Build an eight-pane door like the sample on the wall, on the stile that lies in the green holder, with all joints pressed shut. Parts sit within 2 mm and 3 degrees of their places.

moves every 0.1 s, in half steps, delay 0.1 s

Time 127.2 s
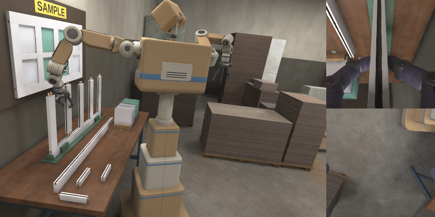C518 R621556658500600500404500471126t500426646i500574647e571481671 L356613568505586550400502507011t500513645i500486646e377504547

L502500499
L502506499
L502510499
L504508498
L504508498
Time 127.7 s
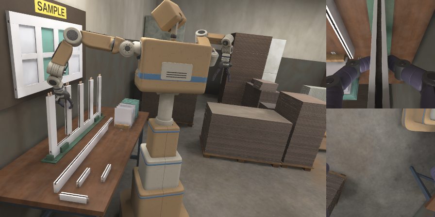C518 R621556658500600500404500471126t500426646i500574647e571481671 L356616568505586550400502507011t500513645i500486646e376505547

L504508498
hold
hold
hold
L502502499
L502506499
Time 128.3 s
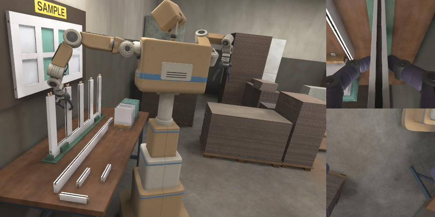C518 R621556658500600500404500471126t500426646i500574647e571481671 L356617568505586550400502507011t500513645i500486646e376507547

L504508498
L504508498
L501508497500500500500
L502506499
L504504498
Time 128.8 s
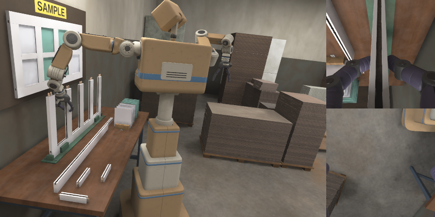C518 R621556658500600500404500471126t500426646i500574647e571481671 L356620568505586550400502507011t500513645i500486646e376510546

hold
hold
L502502499
L501496497
hold
L502498499
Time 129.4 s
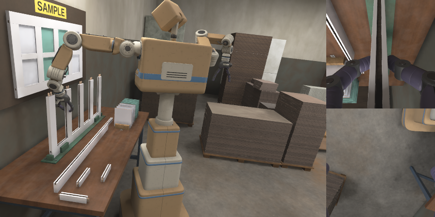C518 R621556658500600500404500471126t500426646i500574647e571481671 L356620568505586550400502507011t500513645i500486646e376511546

hold
hold
L502496499
L502496499
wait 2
Lt500477488i500536478
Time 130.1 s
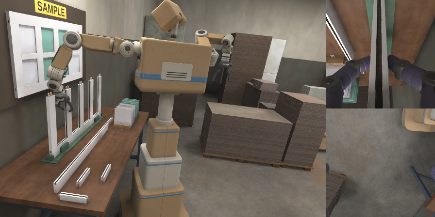C518 R621556658500600500404500471126t500426646i500574647e571481671 L356620568505586550400502507012t500514645i500486646e376510546

Lt500492497i500514495
Lt500501500i500499500
Lt500503500i500497500
Lt500504500i500495500
Lt500509500i500492500
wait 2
L504496498i500498500
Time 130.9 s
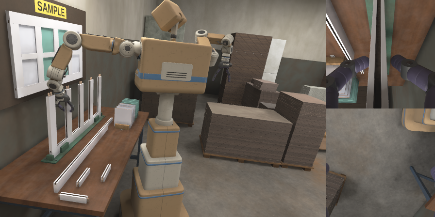C518 R621556658500600500404500471126t500426646i500574647e571481671 L356620568505586550400502507029t500523645i500478646e376510546

L504488498
L503476496
L504452494
L502426490
L499412489
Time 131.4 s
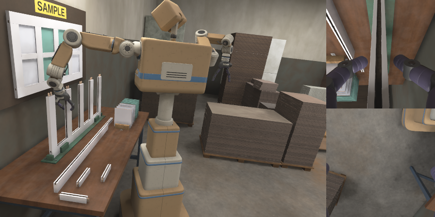C518 R621556658500600500404500471126t500426646i500574647e571481671 L356616567505586550400502507032t500525645i500476646e376506547

L500410491
L500406491
L500408491
L499406489
L502410490
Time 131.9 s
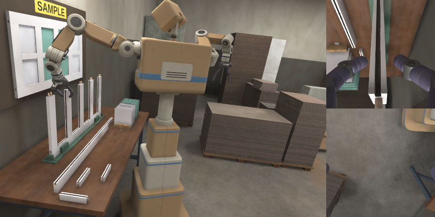C518 R621556658500600500404500471126t500426646i500574647e571481671 L355593565505587550400501507032t500525645i500476646e380488551

L505418491
L514432491
L536456492
L561480493t500496500i500505500
L577506495498494496500e504486527
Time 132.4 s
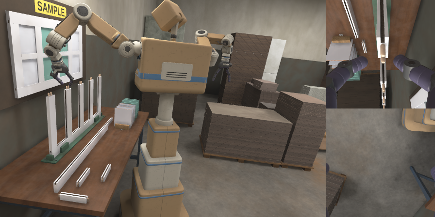C518 R621556658500600500404500471126t500426646i500574647e571481671 L358575563505587550400502507032t500525645i500476646e387474553

L583530498497486495500
L580560504494474492500t500496500i500505500
L573586510491466491500
L570600509489460490500t500497500
L571604511486456489500t500497499i500506498
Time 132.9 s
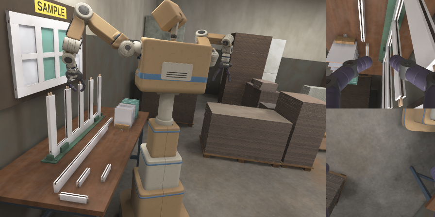C518 R622556658500600500404500471126t500426646i500574647e571481671 L377586564501588547401506490020t500519645i500482646e385476557

L570604511486456489500t500489496i500518493
L568600512487458491500t500497499i500505498
L562590510489462492500t500492497i500513495
L553576508490466494500t500505503i500490504
L538554506493476494500t500505503
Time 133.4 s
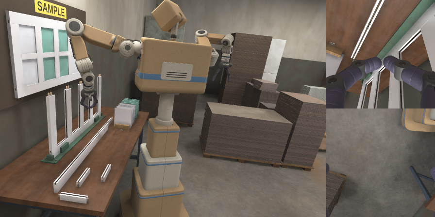C518 R621556658500600500404500471126t500426646i500574647e571481671 L394613567493593536412512453001t500511643i500494643e377498549

L524532504494486496500
L512514501497494499500
hold
hold
hold
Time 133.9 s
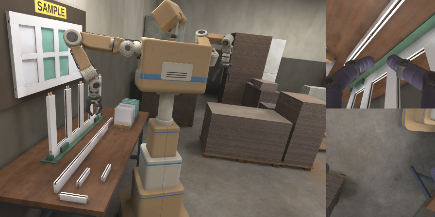C518 R621556658500600500404500471126t500426646i500574647e571481671 L399622568492594532419512442015t500516646i500485646e376508547

B502499498
B509497493
B519495486
B529492479
B536489474
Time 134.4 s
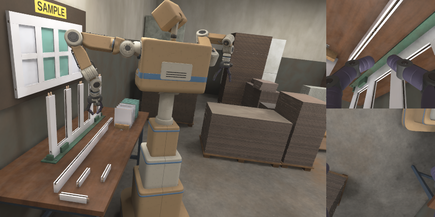C518 R624556660500600500403500474126t500426646i500574647e573481674 L399622576492594533417512445015t500516646i500485646e375508553

B541487470
B543486468
B542487468
B540488470
B534490475
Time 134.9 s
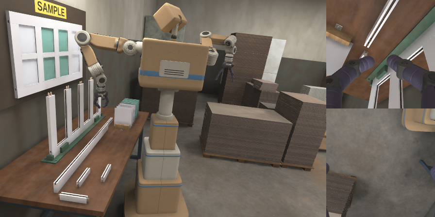C518 R633557671500600500401500485126t500426646i500574647e583481689 L400621612496594533412512454015t500516646i500485646e374508590

B527492481
B517495488
hold
hold
hold
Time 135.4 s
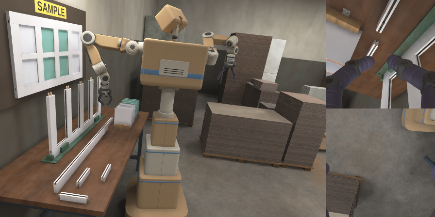C518 R637557675500600500401500490126t500426646i500574647e590481697 L402621627498594533410512458015t500516646i500484646e375508610

hold
hold
hold
hold
hold
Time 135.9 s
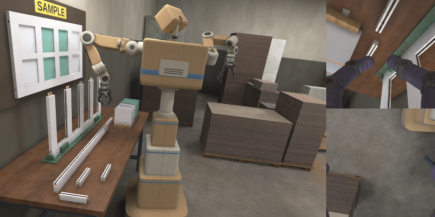C518 R637556675500600500401500489126t500426646i500574647e589481697 L401622627498594533410512458015t500516646i500484646e375508610

L509496509499492498500
L518496524495480496500
L534496550488464494500
L545496566484454492500
L541494564486456491500
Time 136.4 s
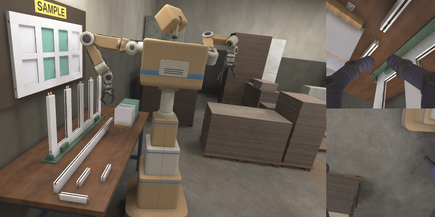C518 R636556675500600500401500490126t500426646i500574647e589481697 L406622634495596527419512442015t500516646i500484646e375508611

L533494553487462492500
L527494544488466494500
L525494541489466495500
L524496544489464495500
L524498550486462495500
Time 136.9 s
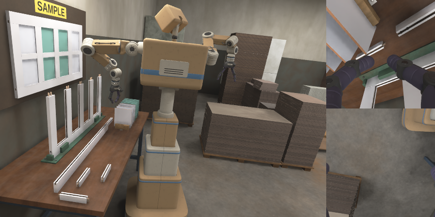C518 R637556675500600500401500490126t500426646i500574647e589481697 L415621648495599516444511418015t500516646i500484646e375520613

L525498551486462495500e526594577
L531500554486460495500e525552603
L534504557484458495500e524520611
L534504557484458495500e529508605
L530504545486464495500e525502578
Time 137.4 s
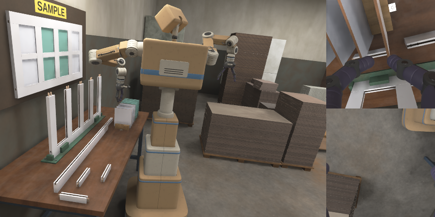C518 R637556675500600500401500490126t500426646i500574647e589481697 L422622662497600503476502403015t500516646i500484646e380538632

L522504531492474496500e518496552
L513502518496484498500
hold
hold
hold
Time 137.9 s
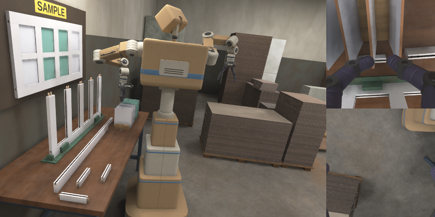C518 R637556675500600500401500490126t500426646i500574647e590481697 L426623668499600497492497400015t500516646i500484646e384538645

hold
hold
hold
L500498500
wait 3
L501508502
L503520508e503504508
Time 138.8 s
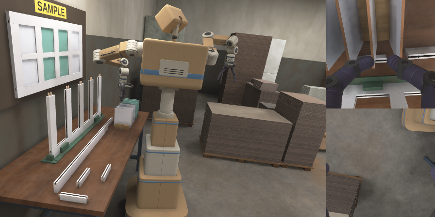C518 R637556675500600500401500490126t500426646i500574647e590481697 L426623668499600498492497400015t500516646i500484646e384538644

L503540515e509506516
L501554519e511514515
L501558512e514524509
L501550502e508522501
L500536497
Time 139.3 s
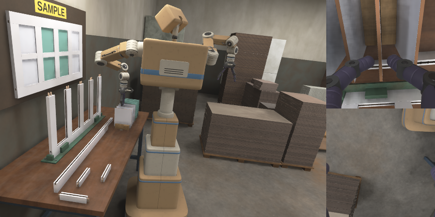C518 R637557675500600500401500490126t500426646i500574647e590481697 L426634672499600497492497400015t500516646i500484646e386541647

L499526496
hold
hold
hold
L502498499t500495500i500504500
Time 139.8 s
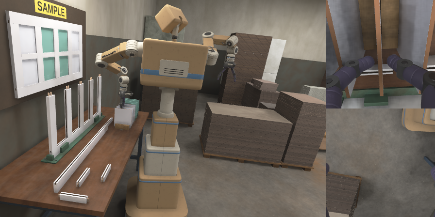C518 R637556675500600500401500490126t500426646i500574647e590481697 L426640671499600497492497400015t500516646i500484646e387544647

hold
Lt500495500i500504500
Lt500495500i500505500
Lt500495500
Lt500495500i500505500
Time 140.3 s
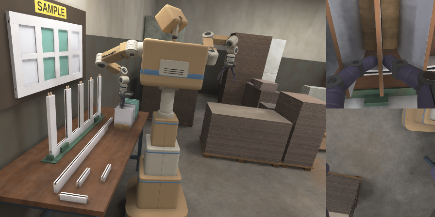C518 R637556675500600500401500490126t500426646i500574647e590481697 L426640672499600498492497400004t500510646i500489647e387544647

Lt500494497i500508496
Lt500483490i500526485
Lt500473482i500540471
Lt500470479i500542467
Lt500471480
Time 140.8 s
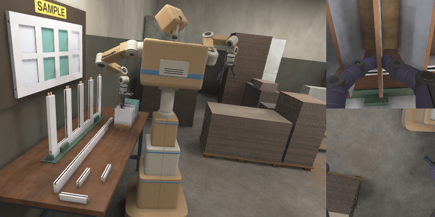C518 R637556675500600500401500490126t500426646i500574647e590481697 L426640672499600498492497400000t500506645i500491646e387544647

Li500542468
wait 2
L499486498
L499470498
L500446500
L501426502502498499500e489460508
L503414500e486444515
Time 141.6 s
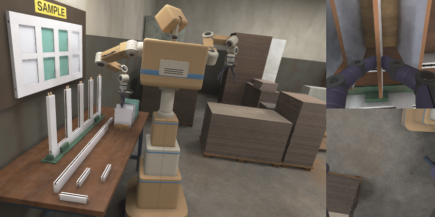C518 R637556675500600500401500490126t500426646i500574647e590481697 L426635672500600498492498400000t500506645i500491646e386542647

L502410499e491440519
L500406500e490432517
L500408500e495430516
L500408500e498432514
L500408500497502500500e498428511
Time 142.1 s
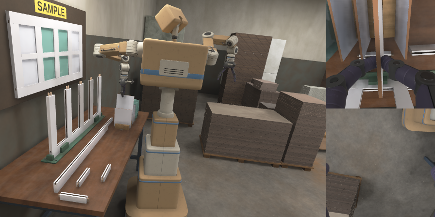C518 R637556675500600500401500489126t500426646i500574647e590481697 L426612672500600499493499400000t500506645i500491646e383525650

Re498504501 L499410506497508500500e500426507
L497412517497518500500e505426506
L493416537499534498500e509426506
L490422554499550498500e515428511
L486428562499558498500e519432513
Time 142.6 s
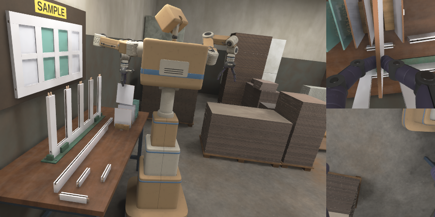C518 R637556675500600500401500490126t500426646i500574647e590481697 L425590676500600499480499402000t500506645i500491646e383507650

L487440557499554498500e523440515
L490454544499542498500e522448514
L494472526500526500500e517464510
L498484511500512500500e513478508
hold
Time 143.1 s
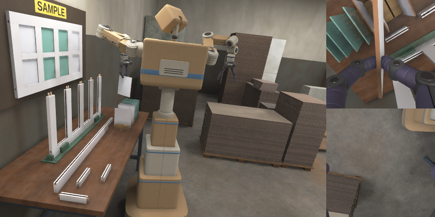C518 R637556675500600500401500489126t500426646i500574647e590481697 L422577689501600497443498418000t500506645i500491646e387493653

hold
hold
R500494497 L500494497e498508504
R500482497e496482501 L500480497e492514506
R500464497e496466501 L500462497e495496506
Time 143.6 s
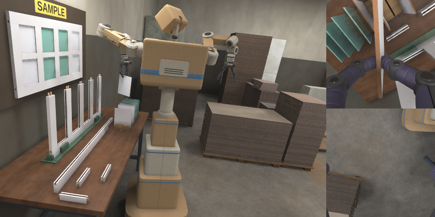C518 R637556675500600500401500490126t500426646i500574647e590481697 L422576690501600497441498419000t500506645i500491646e388492653

R500450497e496454498 L500450497e498468504
R500444497e495450496 L500444497t500472482i500543467e502454503
R502446499e496452498 L500444497e502452503
R502454499e497458502 L502452496e502456503
R502460496e500462503 L503460498500502500500e501458504
